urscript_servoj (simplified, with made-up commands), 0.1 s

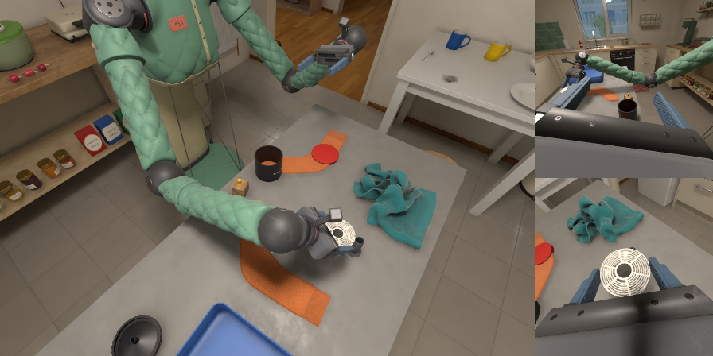R joints 45 22 -6 75 -115 88 -50, 993 -325 132, 38 67 -64, 87 -50 0, 83. L joints 33 17 -14 113 -77 77 -56, 695 28 307, -9 -99 -7, -95 11 -28, 110. Torso joints 666. Camera 1041 -669 729, -38 49 -78, 79 61 0
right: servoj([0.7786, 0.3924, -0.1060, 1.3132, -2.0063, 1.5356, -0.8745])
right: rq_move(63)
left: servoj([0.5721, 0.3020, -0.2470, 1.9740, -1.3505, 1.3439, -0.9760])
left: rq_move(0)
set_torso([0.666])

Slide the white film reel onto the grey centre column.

right: servoj([0.8324, 0.3508, -0.1375, 1.2360, -2.0351, 1.5125, -0.8796])
right: rq_move(76)
